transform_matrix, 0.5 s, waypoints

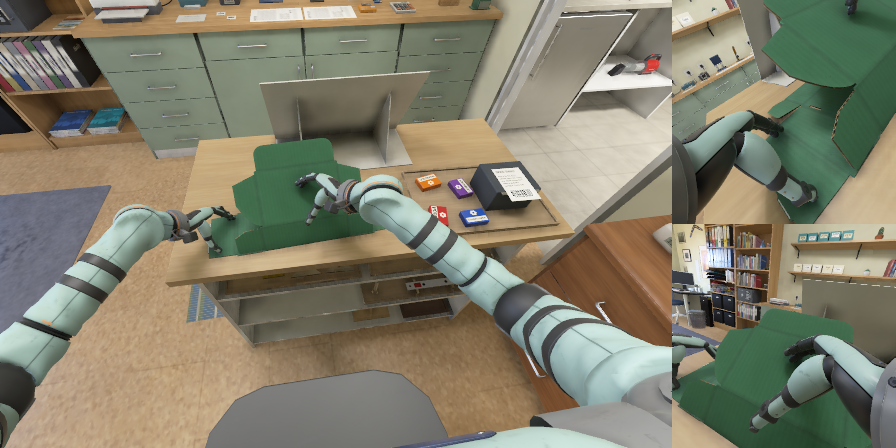R 520 -2 978, 9 67 -74, 97 11 22, 81, tips 13 -10 103, 18 89 104, 3 89 106. L 535 205 875, -4 -38 -93, -97 24 -6, 81, tips 15 7 103, 18 -89 104, 4 -90 105. Base. Head -8 50. Camera 90 -11 1451, 60 -9 -79, -14 -99 1
right matrix: -0.230 0.969 0.089 0.520 0.732 0.112 0.671 -0.002 0.641 0.219 -0.736 0.978; gripper: 0.081; thumb: 0.013 -0.010 0.103; index: 0.018 0.089 0.104; middle: 0.003 0.089 0.106
left matrix: -0.246 -0.968 -0.042 0.535 -0.894 0.244 -0.377 0.205 0.375 -0.055 -0.925 0.875; gripper: 0.081; thumb: 0.015 0.007 0.103; index: 0.018 -0.089 0.104; middle: 0.004 -0.090 0.105
base: 0.000 0.000 0.000
head: -0.138 0.871

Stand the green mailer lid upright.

right matrix: -0.300 0.954 -0.024 0.445 0.451 0.164 0.877 -0.041 0.841 0.252 -0.479 1.003; thumb: 0.013 -0.009 0.103; middle: 0.004 0.090 0.105
left matrix: -0.253 -0.966 -0.056 0.534 -0.893 0.255 -0.369 0.204 0.371 -0.043 -0.928 0.865; gripper: 0.080; thumb: 0.009 0.005 0.103; middle: 0.002 -0.088 0.107
base: 0.001 0.000 0.000
head: -0.121 0.860
